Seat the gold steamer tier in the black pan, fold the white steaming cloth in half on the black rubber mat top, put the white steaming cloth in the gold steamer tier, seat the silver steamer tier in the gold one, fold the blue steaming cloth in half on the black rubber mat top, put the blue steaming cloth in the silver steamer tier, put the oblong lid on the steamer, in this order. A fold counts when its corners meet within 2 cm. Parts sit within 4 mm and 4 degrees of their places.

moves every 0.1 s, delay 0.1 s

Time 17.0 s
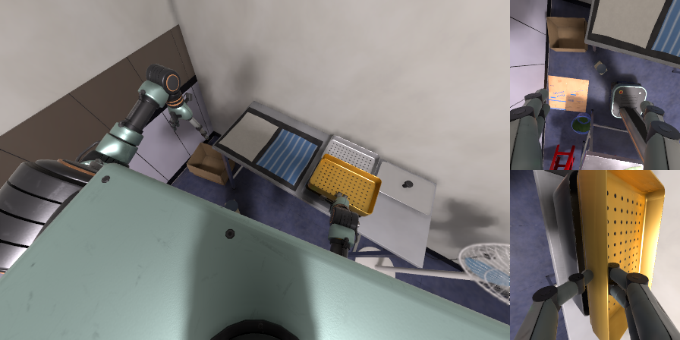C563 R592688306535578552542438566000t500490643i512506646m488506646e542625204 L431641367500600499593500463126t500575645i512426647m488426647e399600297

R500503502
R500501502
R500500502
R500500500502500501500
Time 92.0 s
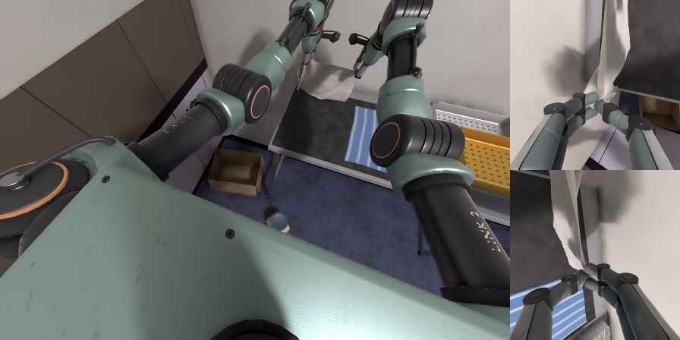C563 R592595403516582555535443575000t500480643i512493643m488492642e563562293 L547595417519585550468553421000t500507645i512497645m488497646e487560324

hold
hold
hold
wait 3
R495504494499499501500 L492504492499503500500
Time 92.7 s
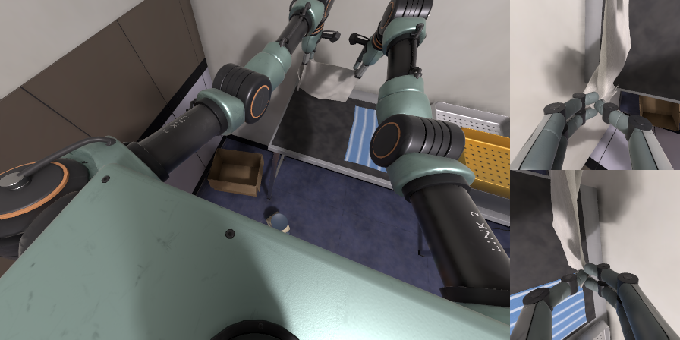C563 R592595403516582555535443575000t500480643i512493643m488492642e563562293 L547595418519585550468553421000t500507645i512497645m488497646e487560324

R492508492497499501500 L490509490498506501500
R489514489495499502500 L486515487496510501500
R487518486493499502500 L484519485494513502500
R487524482491499502500 L484525481492511503500
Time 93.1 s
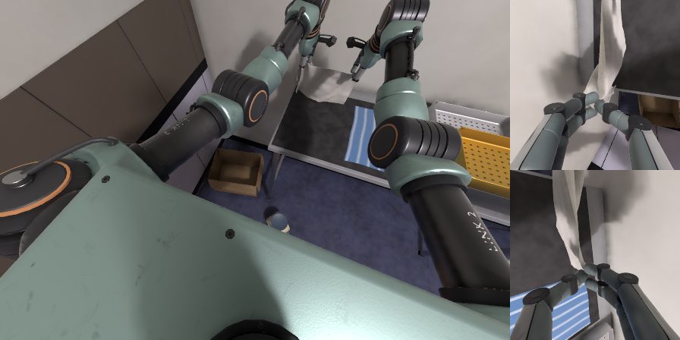C563 R589599400513585550535448578000t500480643i512493643m488492642e562565293 L545599415523587543458549423000t500507645i512497645m488497646e484567324

R488528478489499502500 L487527477491507505500
R491530474488499502500 L489530473490502506500
R492532472488499502500 L491531471490499506500
R492532471488500503500 L491532469491497505500
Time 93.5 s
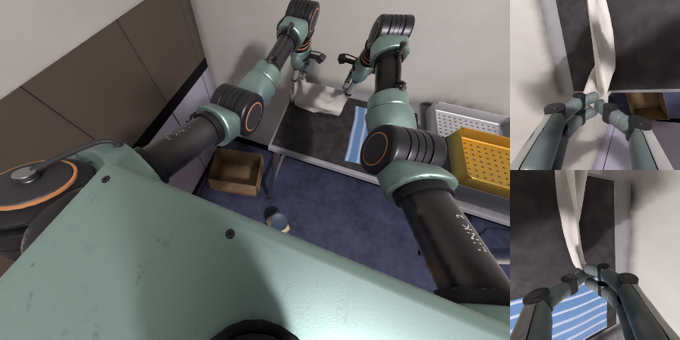C563 R585612390510593536536463586000t500480643i512493643m488492642e560571291 L541612406519594528449534421000t500507645i512497645m488497646e484573322

R492531470489500503500 L490531469492496505500
R492531470489499502500 L490532469492495505500
R492533470489499502500 L491532469491495505500
R492531470490500503500 L492531469491494505500
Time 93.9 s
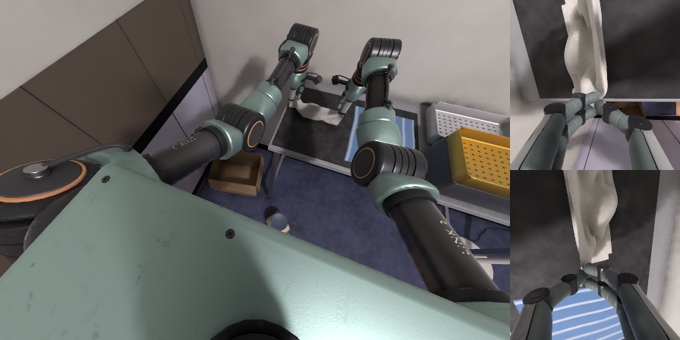C563 R582626378506598520536480591000t500480643i512493643m488492642e559580288 L538626393510598517452520415000t500507645i512497645m488497646e485583316

R493530471490500503500 L491530471492494504500
R493525476492500502500 L492525475492494504500t500474484
R494520480494500501500 L493520479492494504500
R495514486496499501500 L494512485495495502500
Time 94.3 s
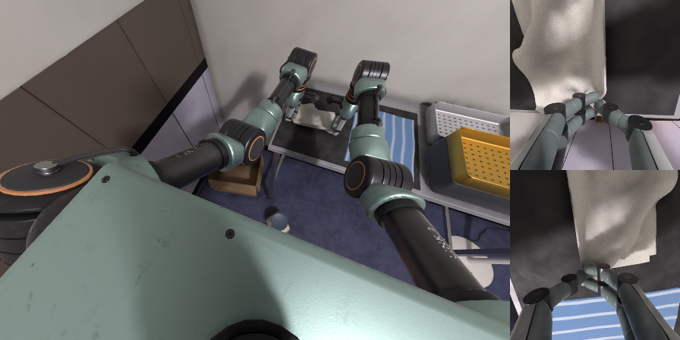C563 R580638367502600507537493592000t500480643i512493643m488492642e558587285 L535638382503600505459506409000t500507645i512497645m488497646e485587313

R496509491497499501500 L495508489497497501500
R497503495 L496503494
R498501497 L496501496499499500500
hold
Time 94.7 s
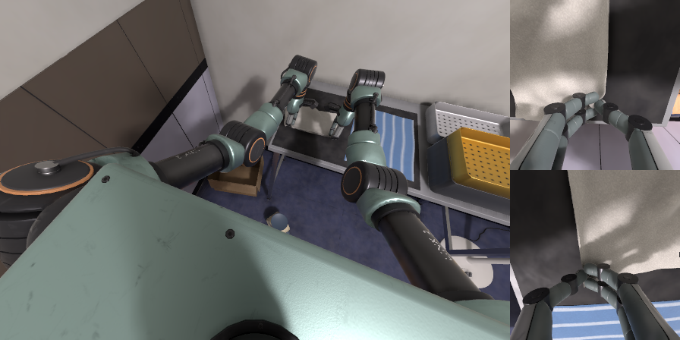C563 R579641364500600503537497593000t500480643i512493643m488492642e558588284 L535641379501600501463501407000t500507645i512497645m488497646e485588313

hold
hold
hold
L498500498
hold
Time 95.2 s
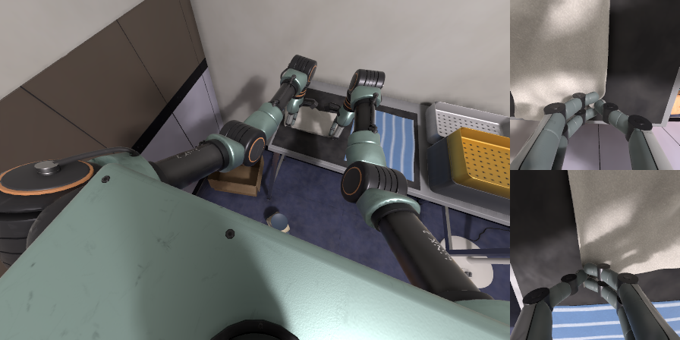C563 R579641364500600503537497593000t500480643i512493643m488492642e558588284 L535641379501600501463501407000t500507645i512497645m488497646e485587313

hold
hold
Rt500504499i500500499m500501500 Lt500477486i500516491m500519489
Rt500502500i500510502m500511502 Lt500491494i500503496m500505495
Rt500500502i500522504m500522504 Lt500507499i500489500m500489499
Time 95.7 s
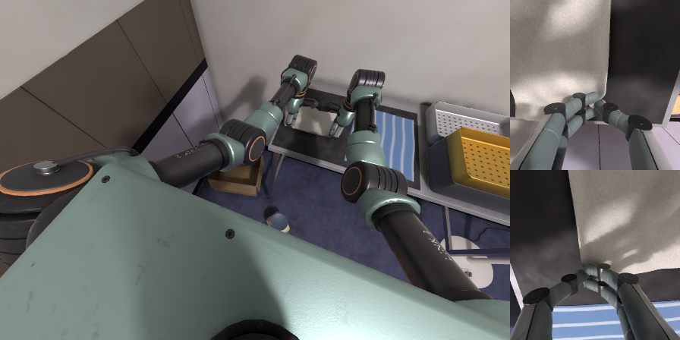C563 R579641364500600503537497593000t500481643i512495643m488495643e558588284 L535641379501600501463501407000t500507644i512496645m488497646e485587313

Rt500498503i500525504m500522504 Lt500513501i500484501m500484500
Rt500498502m500519502 Lt500515502i500484502m500483501
Rm500510501 Li500490501m500489501
Lt500504501i500496501m500496501
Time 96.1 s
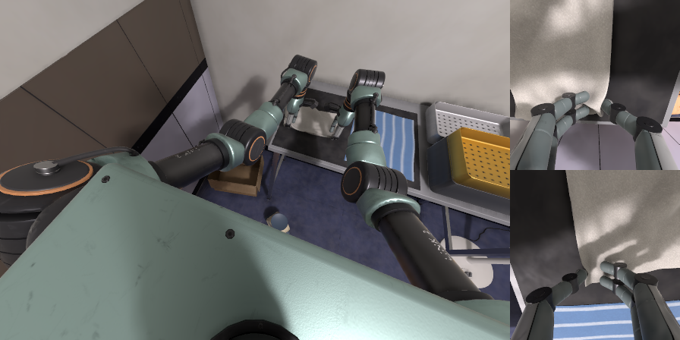C563 R579641364500600503537497593021t500480645i512518647m488517646e558588284 L535642379501600501463501407022t500520645i512481646m488481646e485587313

Ri500501500
R498498498m500501500 L497497497t500499500i500501500
R498495498 L497494497i500501500m500501500
R498490498 L497489497
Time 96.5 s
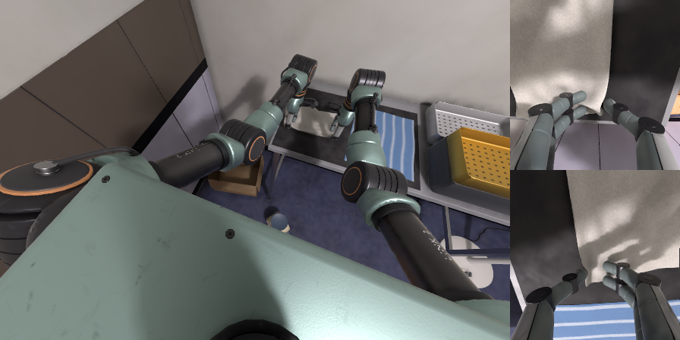C563 R579640364500600503537497593022t500480645i512519647m488519647e558588284 L535640379501600501463501407023t500521645i512480647m488480647e485587313

R498484499 L497484497
R498484499 L497484498
R498487498 L497488498
R498494498 L497493497
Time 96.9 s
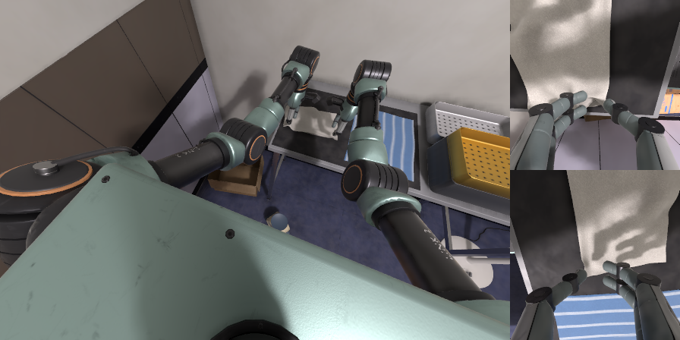C563 R579634364500600503537497593022t500480645i512519647m488519647e558587285 L535634380501600501463501407023t500521645i512481647m488481647e486586313

hold
hold
R499500498
hold
R498503497 L497503497
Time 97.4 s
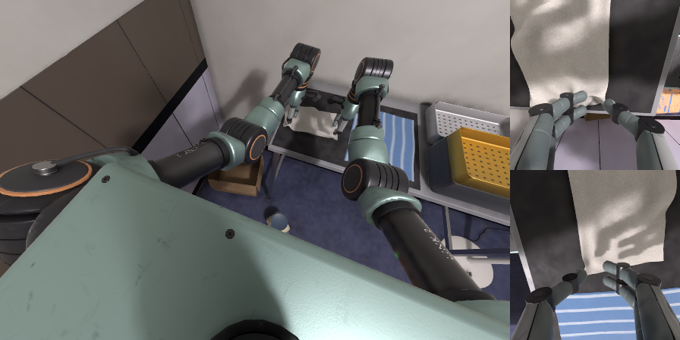C563 R579633364500600503537497593022t500480645i512519647m488519647e558587285 L535633379501600501463501407023t500521645i512481647m488481647e486586313

R498510495500499499500 L496509495500499500500
R498517493 L495515493499498500500
R498522492499498499500 L495520492498498500500
R499521493 L495520493499498501500
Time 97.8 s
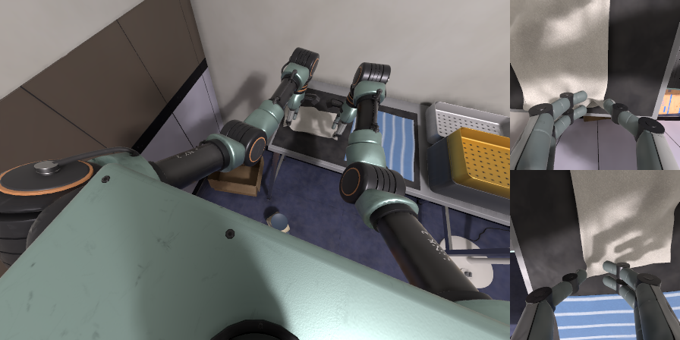C563 R579638363501600503536497593022t500480645i512519647m488519647e557590283 L534638378500600500465500406023t500521645i512481647m488481647e485588312

R499515496500499500500 L496515495
R498509497 L497509496
hold
R498505498
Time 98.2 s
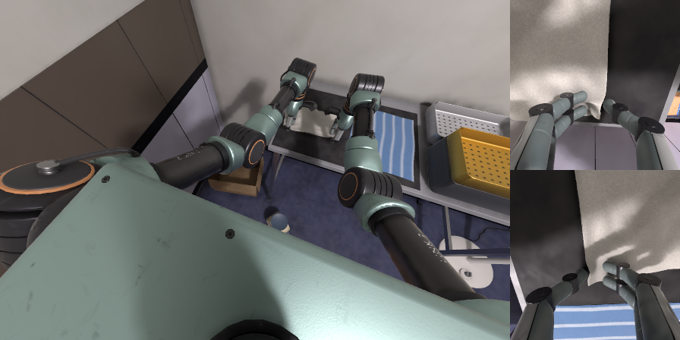C563 R580643362501600503534496594022t500480645i512519647m488519646e557592283 L534643378499600500466500406022t500521645i512481646m488481646e485589312

hold
hold
R498505499t500504500i500495500m500496500 L497504498500500499500t500495500i500504500m500504500
R499505500 L498504500501500499500
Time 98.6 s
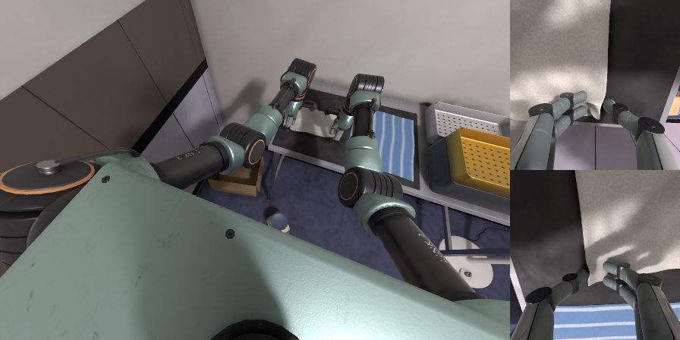C563 R580643362501600503534496594022t500480645i512519647m488519646e558591283 L534643378500600500466500406022t500520645i512481646m488481646e485589312

R499505500i500495500 L498503501502500499500t500495500i500504500m500504500
R499506501t500505500i500495500m500496500 L499503501502500499500t500495500i500504500m500504500
R499506501t500506500i500495500m500496501 L499503502502500499500t500495500i500504501
R499506501i500495500m500496501 L499503503i500504501m500504501
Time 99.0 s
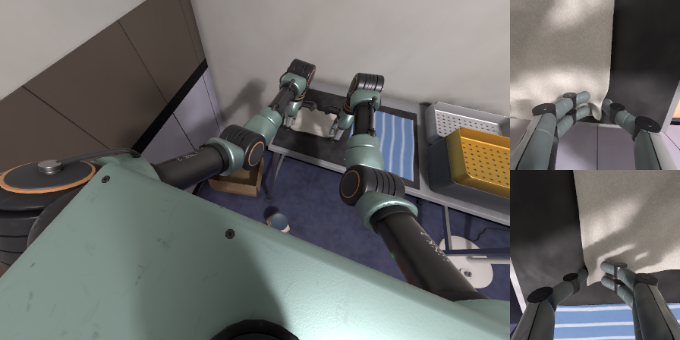C563 R580643363501600503534497594018t500481646i512515647m488515646e558590285 L535643380501600503466503406014t500517646i512486646m488486646e485590312

Rt500507499i500494500m500495500 Lt500494499i500505500
Rt500507499i500494500m500494500 L498504501500500500500t500494500i500506500m500504501
R499507499t500507499i500494500m500494500 Li500506500m500505500
Rt500506500i500494500m500495500 L497504499t500494500i500505500m500505500
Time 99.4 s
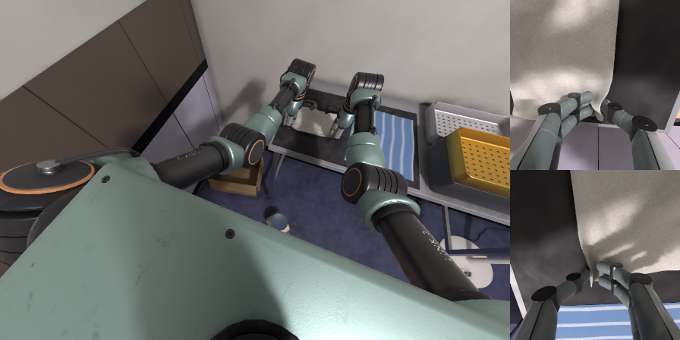C563 R580643364501600503534497594006t500486646i512509647m488510647e559589285 L535643380501600504466504406004t500512646i512491647m488491647e485589313

Rt500506500i500494500m500495500 Lt500493499i500506500m500505500
Rt500501499i500494499m500500499 L497505499t500492499i500506500m500506500
R498508497t500503499i500497499m500498500 Lt500492499m500506500
Rt500513494i500489495m500491496 L497506499t500495498i500503499m500502499
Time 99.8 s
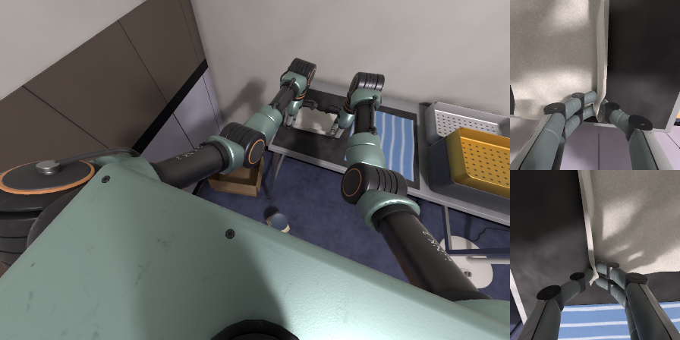C563 R580643364501600504535496594002t500488646i512507648m488508647e559589285 L535643381502600504466504406000t500511647i512495648m488494648e486589313

Rt500524488i500481491m500483492 Lt500484493i500512495m500511495
Rt500530482i500476487m500478488 Lt500473485i500520489m500519490
R498503499t500528483 L498502500t500467480i500525486m500524487
R498498501500499499500m500481490 L498497501500500499500
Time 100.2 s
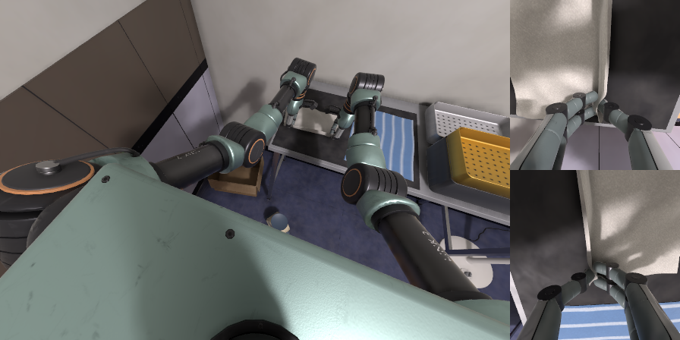C563 R580643364501600504535496594000t500493645i512504646m488505645e559589285 L535643381502600504466504406000t500509647i512496648m488496647e485588313

R500488505502499499500 L499487504501500498500i500525486
R501478508504499498500 L500477506502500497500
R502473509505500498500 L501472507502500497500
R501475508505500498500 L501474506502500497500
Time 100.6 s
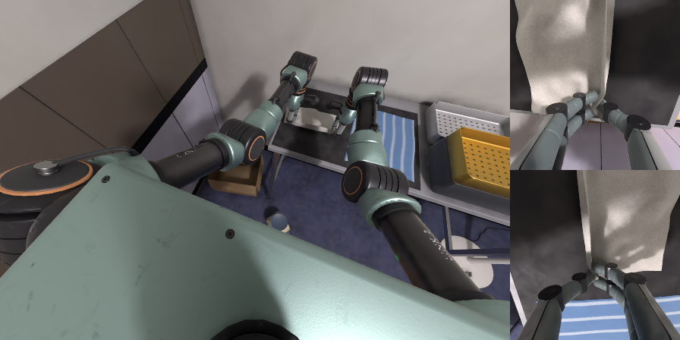C563 R581637367503600507534492594000t500493645i512503646m488505645e558587285 L536636383504600505466507406000t500508646i512496647m488497647e485585314

R500481507 L500481504502500498500
R499488504502499499500 L499489502
R499495501 L498495500
hold
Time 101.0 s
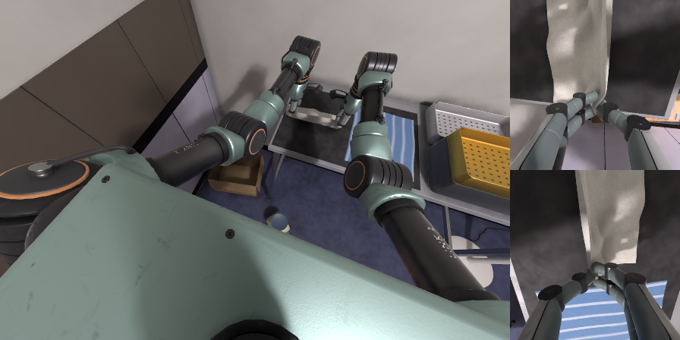C563 R582629370504599512533487593000t500493645i512503646m488505645e558585286 L537629386506600507466509406000t500508646i512496647m488497647e486582316

hold
hold
hold
hold
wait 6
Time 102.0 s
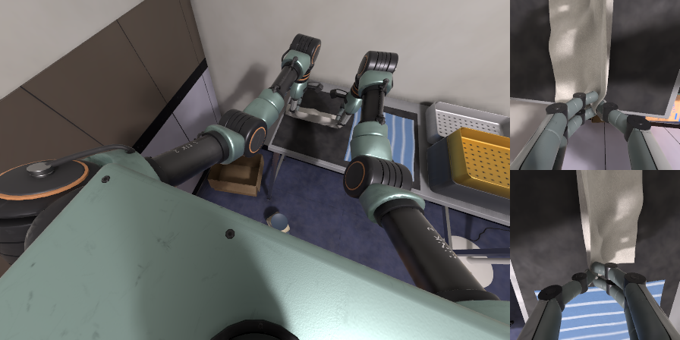C563 R582629370504599512533487593000t500493645i512503646m488504645e558585286 L537629386506600507466509406000t500508646i512496647m488497647e485582316

hold
hold
hold
hold
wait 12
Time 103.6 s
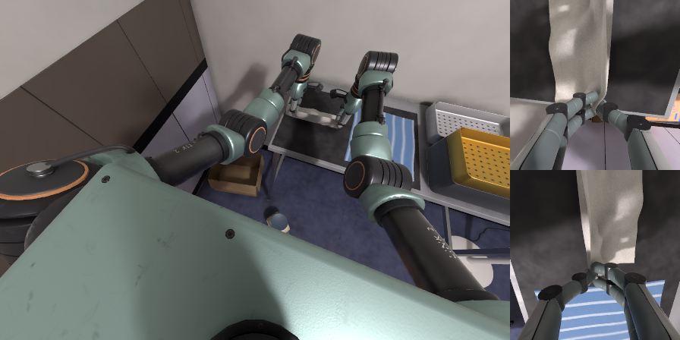C563 R582629370504599512533487593000t500493645i512503646m488504645e558585286 L537629386506600507466509406000t500508646i512496647m488497647e485582316

hold
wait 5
R499495501501501499500 L497495500501500499500
R500488505502501499500 L498488504503500499500
R501479510504500498500 L500479509506500499500
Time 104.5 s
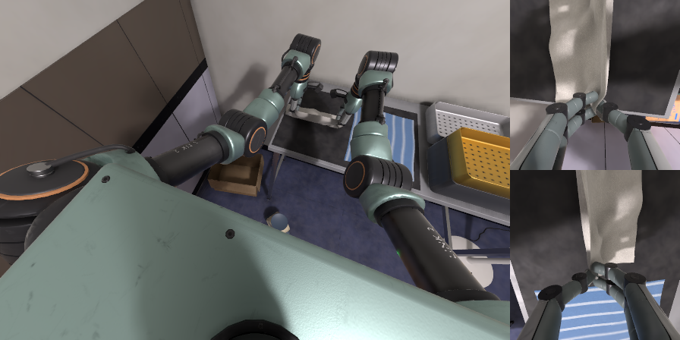C563 R582628371505599513534486593000t500493645i512503646m488504645e558583287 L538627387507599509466510406000t500508646i512496647m488497647e485581316

R502472514505501498500 L502472513507501498500
R503466517506501497500 L503466517509501498500
R503463517507501497500 L502464517509501498500
R502459515508501497500 L502459514508501498500
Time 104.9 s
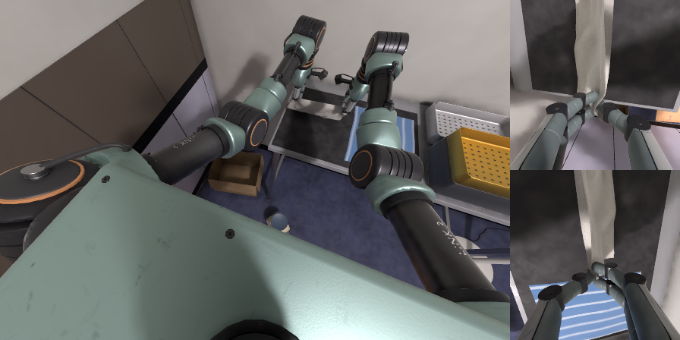C563 R584615378508598521535478591000t500493645i512503646m488504645e560575290 L540615395509598520465522409000t500508646i512496647m488497647e487574319

R502457512507501497500 L500457511507500498500
R501456510506500497500 L499456509507500497500
R500455508506500498500 L499455508507500497500
R500454508506500498500 L499454507506500497500
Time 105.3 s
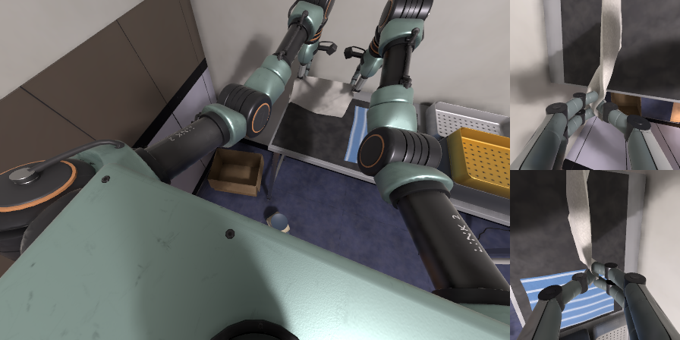C563 R586595384512594530535467588000t500493645i512503646m488504645e560565293 L542595402512594530466533412000t500508646i512496647m488497647e487565322

R501455508506500497500 L499456506505501498500
R500458507505500497500 L499458505505501498500
R499462506505501498500 L498462504505500498500
R499472504504501499500 L497473501504500498500
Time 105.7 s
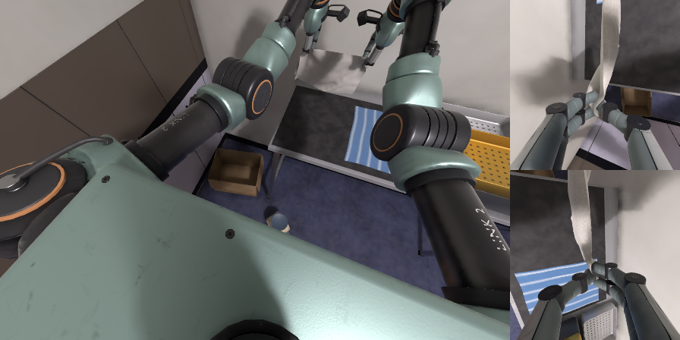C563 R587576389516591538534459585000t500493645i512503646m488504645e561553295 L543576406515591538466541415000t500508646i512496647m488497647e487553324

R499483501502500499500 L496483499
R499493499 L496493497501500499500
hold
R498501498
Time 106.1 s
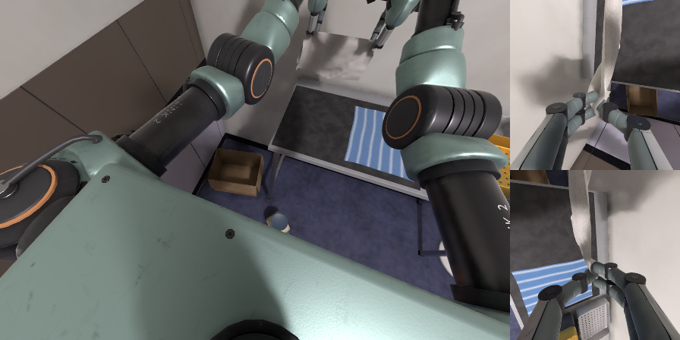C563 R587569390517590540534456583000t500493645i512503646m488504645e561549295 L543569408516590540467543416000t500508646i512496647m488497647e487549325

hold
hold
hold
hold
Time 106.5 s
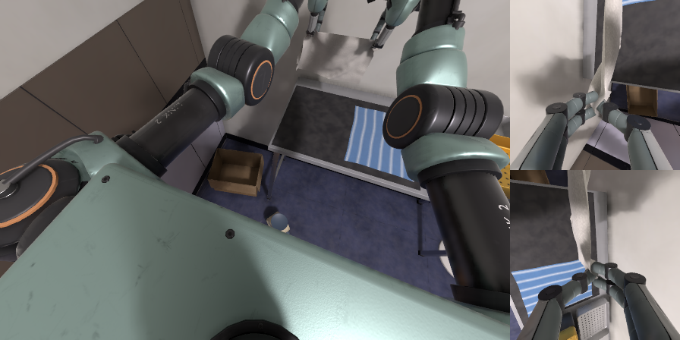C563 R587569390517590540534456583000t500493645i512503646m488504645e561549295 L544569408516590540467544416000t500508646i512496647m488497647e487549325

L494502493
hold
hold
hold
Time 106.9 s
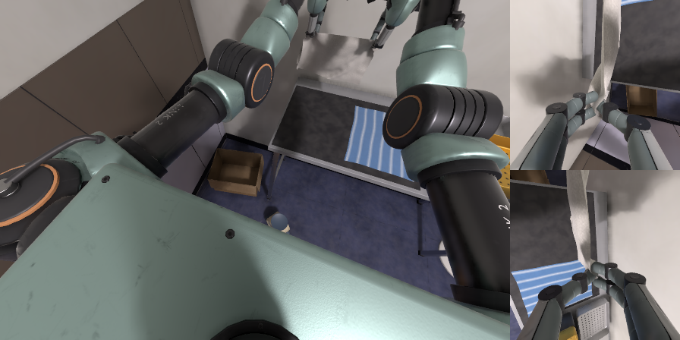C563 R587569390517590540534456583000t500493645i512503646m488504645e561549295 L543569408516590540467543416000t500508646i512496647m488497647e487550324

hold
hold
hold
hold
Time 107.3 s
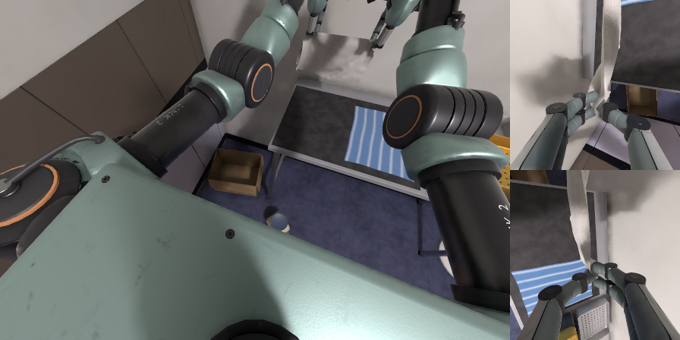C563 R587569390517590540534456583000t500493645i512503646m488504645e561549295 L543569408516590540467544416000t500508646i512496647m488497647e487550324

hold
hold
B500499500
B500494500
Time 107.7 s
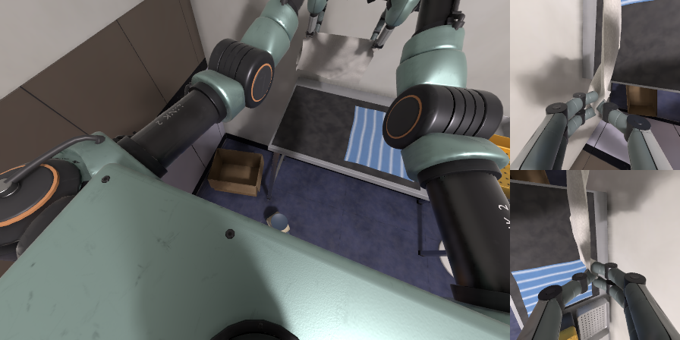C563 R587569390517590540534456583000t500493645i512503646m488504645e561549295 L543569408516590540467544416000t500508646i512496647m488497647e487550324

B500484500
B499474501
B498464501
B498455501
